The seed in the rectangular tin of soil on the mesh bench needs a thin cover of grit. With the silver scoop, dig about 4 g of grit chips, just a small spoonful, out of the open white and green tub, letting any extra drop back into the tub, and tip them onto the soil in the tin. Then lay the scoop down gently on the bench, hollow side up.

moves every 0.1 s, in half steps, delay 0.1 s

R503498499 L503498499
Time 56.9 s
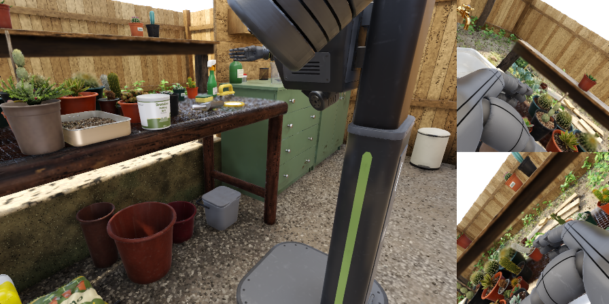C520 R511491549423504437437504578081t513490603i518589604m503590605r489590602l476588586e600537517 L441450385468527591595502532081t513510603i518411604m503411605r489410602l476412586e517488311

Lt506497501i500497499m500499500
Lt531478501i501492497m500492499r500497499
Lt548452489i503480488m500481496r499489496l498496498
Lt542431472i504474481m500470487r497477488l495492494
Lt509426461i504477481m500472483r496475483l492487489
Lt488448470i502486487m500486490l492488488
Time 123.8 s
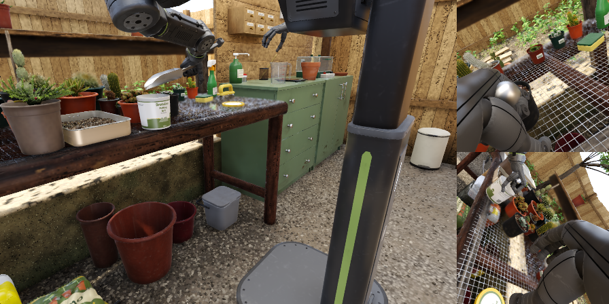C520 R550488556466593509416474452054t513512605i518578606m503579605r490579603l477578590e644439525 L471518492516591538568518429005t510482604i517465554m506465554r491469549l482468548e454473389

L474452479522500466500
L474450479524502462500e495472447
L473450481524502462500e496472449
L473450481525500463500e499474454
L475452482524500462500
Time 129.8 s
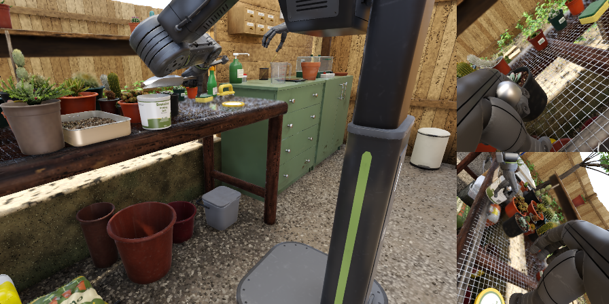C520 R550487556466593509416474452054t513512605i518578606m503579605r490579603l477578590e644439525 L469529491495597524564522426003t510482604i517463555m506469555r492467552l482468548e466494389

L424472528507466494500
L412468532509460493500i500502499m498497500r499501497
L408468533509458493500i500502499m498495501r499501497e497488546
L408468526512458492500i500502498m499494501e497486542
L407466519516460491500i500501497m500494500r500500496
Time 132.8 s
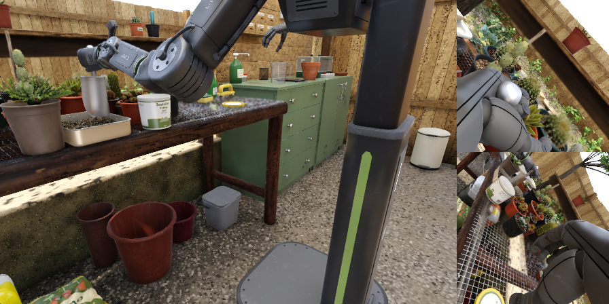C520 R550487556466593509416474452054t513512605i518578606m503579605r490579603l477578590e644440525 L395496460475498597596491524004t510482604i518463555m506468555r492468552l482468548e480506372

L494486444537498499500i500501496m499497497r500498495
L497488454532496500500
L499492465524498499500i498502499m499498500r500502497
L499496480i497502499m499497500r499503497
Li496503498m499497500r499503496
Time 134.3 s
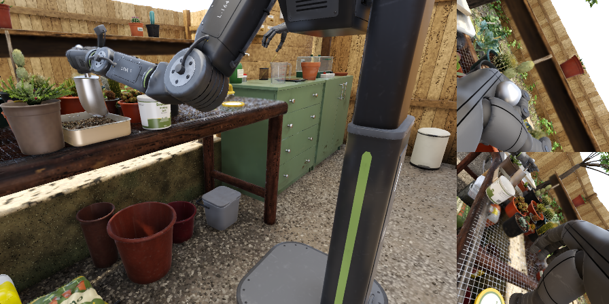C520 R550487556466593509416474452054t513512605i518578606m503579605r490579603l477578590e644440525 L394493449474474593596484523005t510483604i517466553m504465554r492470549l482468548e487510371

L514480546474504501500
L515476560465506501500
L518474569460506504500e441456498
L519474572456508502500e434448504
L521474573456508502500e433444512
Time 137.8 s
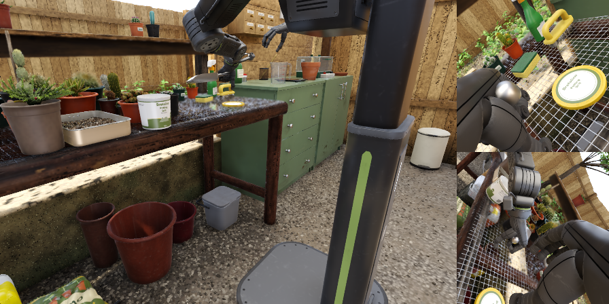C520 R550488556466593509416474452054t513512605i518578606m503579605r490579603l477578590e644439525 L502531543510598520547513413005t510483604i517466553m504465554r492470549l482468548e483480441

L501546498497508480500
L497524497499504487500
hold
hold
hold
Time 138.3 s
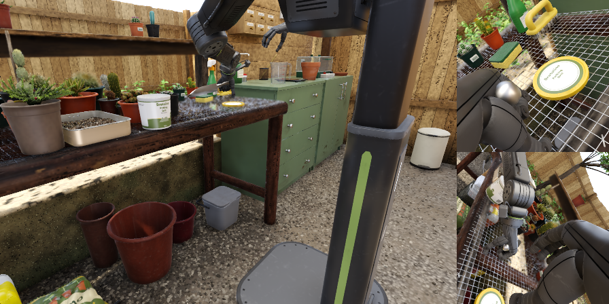C520 R550487556466593509416474452054t513512605i518578606m503579605r490579603l477578590e644440525 L503539543522596517543506410005t510483604i517466553m504465554r492470549l482468548e486483442

hold
hold
L500512496500500496500
L498526495499502491500
L498538495499504487500
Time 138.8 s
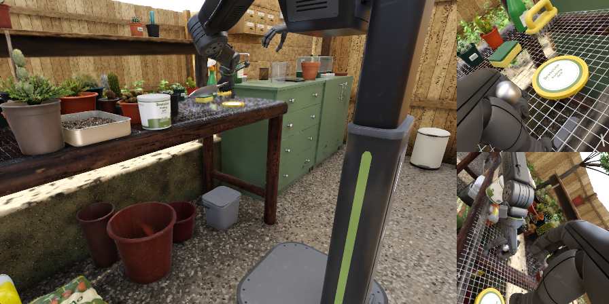C520 R550487556466593509416474452054t513512605i518578606m503579605r490579603l477578590e644440525 L503540543524596517543505410005t510483604i517466553m504465554r492470549l482468548e486483442

L497542497497504486500
L497538497497504490500
L500532496
L500526496501500498500
L500520496
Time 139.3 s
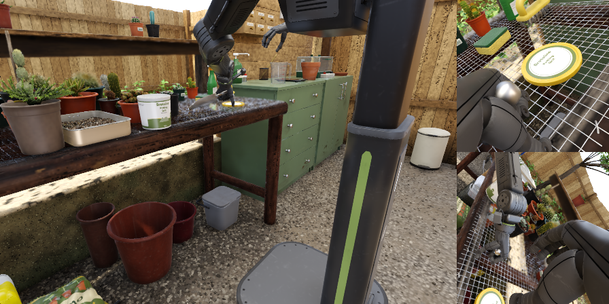C520 R550488556466593509416474452054t513512605i518578606m503579605r490579603l477578590e644440525 L503549543532594515541500409005t510483604i517466553m504465554r492470549l482468548e491486443

L500512496
hold
hold
hold
Lt503511501i500503503m500503505r500503506l502501505
Lt507503500i500503504m500499509r500500510l501499509
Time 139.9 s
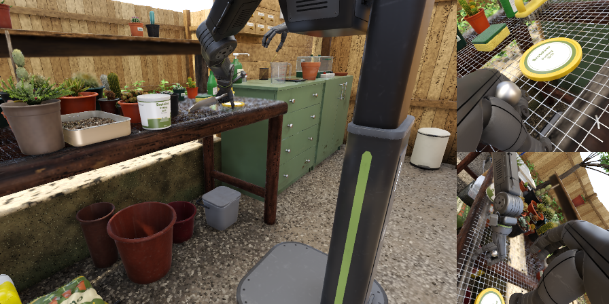C520 R550488556466593509416474452054t513512605i518578606m503579605r490579603l477578590e644440525 L503551543532594515541501409005t510483604i517466554m504465554r492470549l482468548e493486443

Lt509507499i501502506m501499510r500499510l501498509
Lt506504499i501501507m501497511r500498511l500497509
L501496498501500498500t501503500i501500507m500500508r500499509l500499507
L501498498t495501500i500501506m500502506r500501507l500500505
Lt494499500i499503504m500503504r500502505l501501504
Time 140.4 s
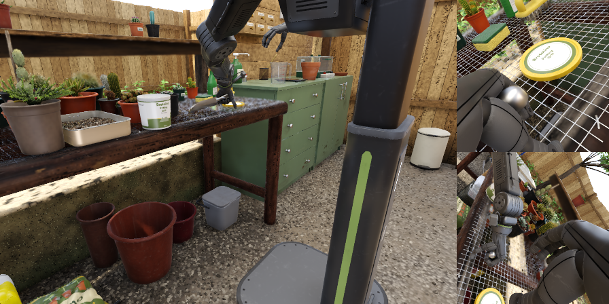C520 R550488556466593509416474452054t513512605i518578606m503579605r490579603l477578590e644440525 L503551543532593515541500409013t519492603i518469563m505464569r492470565l483467561e493487443

Lt495499500i498505501m500502505r500502505l501501504
Li497506499m500502505r500501505l501501504
Li497507498m500501505r500501505l500501504
Li498505500m500501506r500500505l500500504
Li500502505m500500506r500500505l500500505
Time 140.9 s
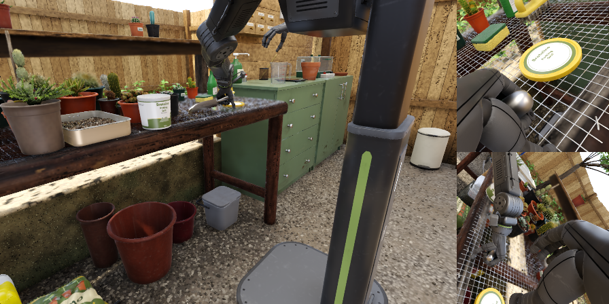C520 R550488556466593509416474452054t513512605i518578606m503579605r490579603l477578590e644440525 L503551543533593515541500409006t512491604i515476567m505468577r492472573l483468568e493487443

Li502497510m500500506r500500506l500499505
Li503493513m500499506r500500505l500499505
Li503491513m500499505r500499505l499499505
L500496496i501490512r500499506l499499504
Li500493509l499499504
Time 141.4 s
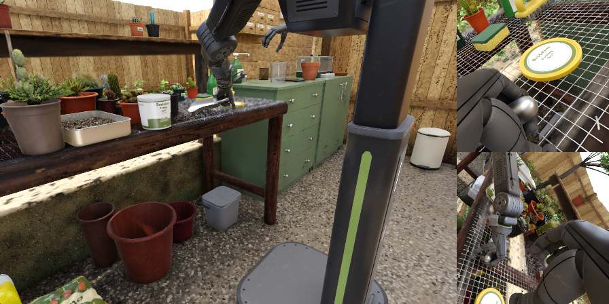C520 R550488556466593509416474452054t513512605i518578606m503579605r490579603l477578590e644440525 L503551543533593515541500409009t512491604i517472581m505467587r492472582l483468576e493487443

Li500501503r500499503l500497504
L501496496i500505501l500496505
Li499505501l500496504
Li499502502l499499501
Li499502502l500502498
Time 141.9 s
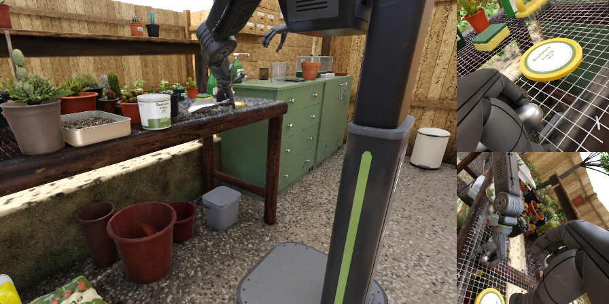C520 R550488556466593509416474452054t513512605i518578606m503579605r490579603l477578590e644440525 L503551543533593515541500409010t512491604i517470590m505467588r492470587l481464583e493487443

Li500501502l501502497
Lt500499500i501495506m500495508r498489509l496493505
Li501484510m499486511r498486510l493488507
Lt500498500i501484509m500486510r499485509l493488506
Lt501497501i499482507m499484509r500483507l495486504
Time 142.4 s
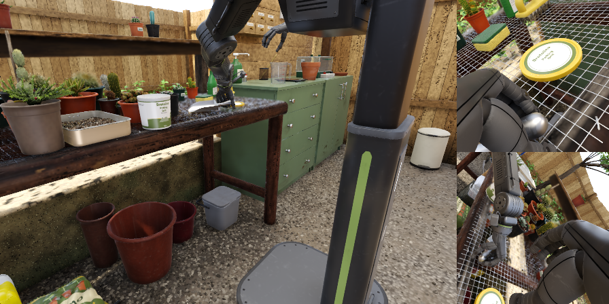C520 R550488556466593509416474452054t513512605i518578606m503579605r490579603l477578590e644440525 L503551543533593515541500409015t512491604i517465598m504461595r490461595l477458586e493487443

Li499481505m500483507r500482506l498488503
Li500481504m500483506r500482504l500491502
Li501483501m500484502r500483502l502493502
Li501485500m500485501r499484500l503494501
Li501487498m499486499r499486499l504494501
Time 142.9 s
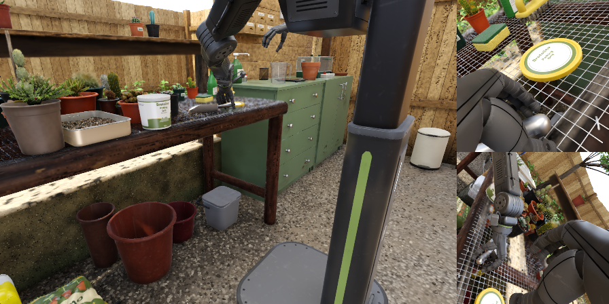C520 R550488556466593509416474452054t513512605i518578606m503579605r490579603l477578590e644440525 L503551543533593515541500409040t513488605i517435607m504435606r490434604l473441591e493487443

Li500491499l504494500
Li500495499r500496499l503494500
Lm500499500l501495500
Ll500495500
Ll499496500
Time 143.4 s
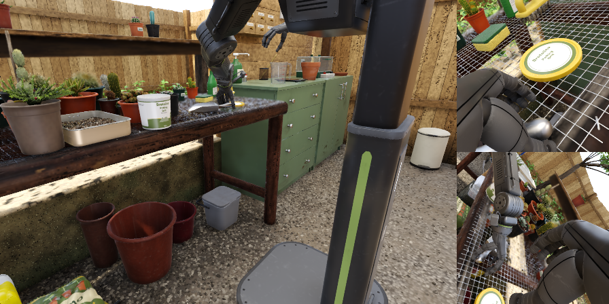C520 R550488556466593509416474452054t513512605i518578606m503579605r490579603l477578590e644440525 L503551543533593515541500409054t513488605i517422605m503421605r490421602l478431592e493487443

Ll499495499
L502492494l499495499
L505474493
L506456490499500502500l500497499
L508438484502500507500l500497499e458480486
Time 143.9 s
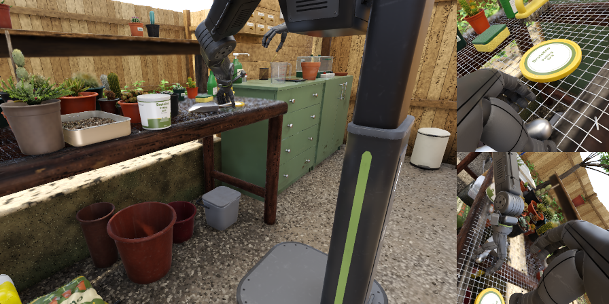C520 R550488556466593509416474452054t513512605i518578606m503579605r490579603l477578590e644440525 L503550543532593515541500409054t513488605i518421605m503422605r490421602l476424591e491486443

L509428478502498516500
L509428476504498523500
L508432475504496529500
L508438475504496534500
L508440475504496538500
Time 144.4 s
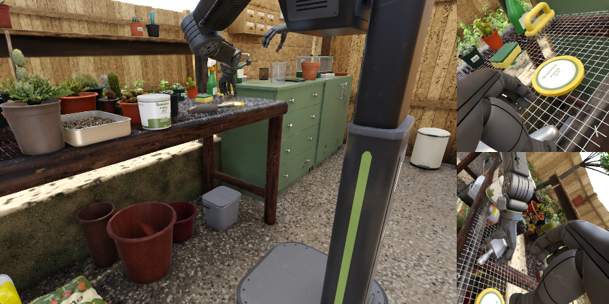C520 R550488556466593509416474452054t513512605i518578606m503579605r490579603l477578590e644439525 L505535539520597517542507410054t513488605i518421605m503422605r490421602l476420590e482482439

L506442474506494539500
L504444474506494539500e491478507
L504446474506494539500e494474510
L505454476504496534500
L505462483502498527500
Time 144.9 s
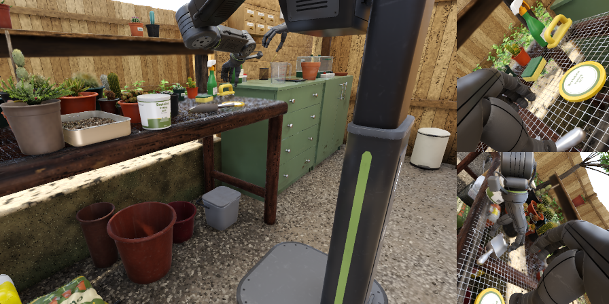C520 R550488556466593509416474452054t513512605i518578606m503579605r490579603l477578590e644439525 L505524534493598521542522412054t513488605i518421605m503422605r490421602l476420590e479478439

L503474486501498520500
hold
hold
hold
hold
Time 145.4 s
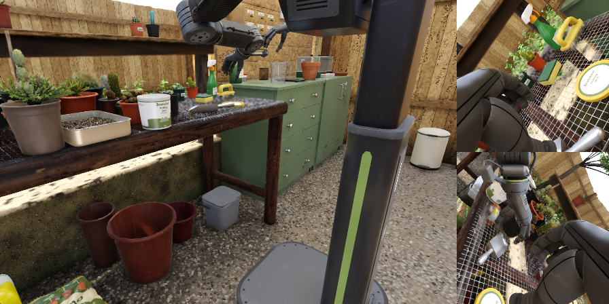C520 R550488556466593509416474452054t513512605i518578606m503579605r490579603l477578590e644439525 L505517531476595522539530413054t513488605i518421605m503422605r490421602l476420590e479476440

hold
hold
L501500498
hold
hold
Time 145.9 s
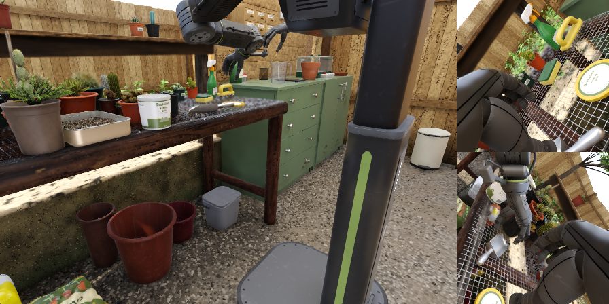C520 R550488556466593509416474452054t513512605i518578606m503579605r490579603l477578590e644439525 L505517531476595522539530413054t513488605i518421605m503422605r490421602l476420590e479476440

hold
hold
hold
hold
hold
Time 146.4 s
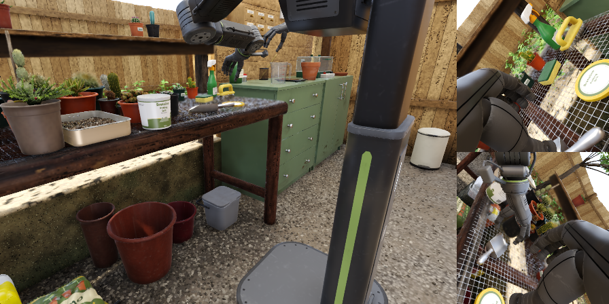C520 R550488556466593509416474452054t513512605i518578606m503579605r490579603l477578590e644439525 L505517532476595522539530413054t513488605i518421605m503422605r490421602l476420590e479476440

done
